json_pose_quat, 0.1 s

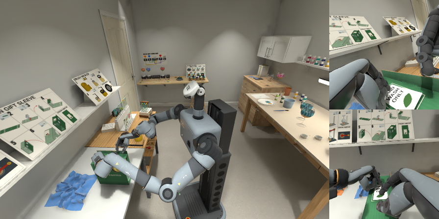R 571 -42 273, 45 48 -75, 81 -58 11, 6, tips 17 30 124, 25 62 125, 6 44 74, -13 40 66. L 689 -57 222, 0 -58 -82, -62 64 -46, 0, tips 24 -43 81, 23 -47 124, 6 -44 75, -13 -40 67. Base. Camera 397 683 924, -17 -86 -48, -97 23 -6
{"right": {"position": [0.571, -0.042, 0.273], "rotation": [0.113, -0.824, -0.443, -0.335], "gripper": 0.006, "thumb": [0.017, 0.030, 0.124], "index": [0.025, 0.062, 0.125], "middle": [0.006, 0.044, 0.074], "ring": [-0.013, 0.040, 0.066]}, "left": {"position": [0.689, -0.057, 0.222], "rotation": [0.098, 0.313, -0.900, 0.288], "gripper": 0.000, "thumb": [0.024, -0.043, 0.081], "index": [0.023, -0.047, 0.124], "middle": [0.006, -0.044, 0.075], "ring": [-0.013, -0.040, 0.067]}, "base": [0.000, 0.000, 0.000]}

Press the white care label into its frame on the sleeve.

{"right": {"position": [0.561, -0.039, 0.286], "rotation": [0.114, -0.825, -0.443, -0.333], "index": [0.024, 0.062, 0.125], "middle": [0.006, 0.044, 0.075]}, "left": {"position": [0.690, -0.057, 0.220], "rotation": [0.098, 0.313, -0.900, 0.287], "thumb": [0.024, -0.044, 0.080], "index": [0.023, -0.048, 0.123]}, "base": [0.000, 0.000, -0.001]}
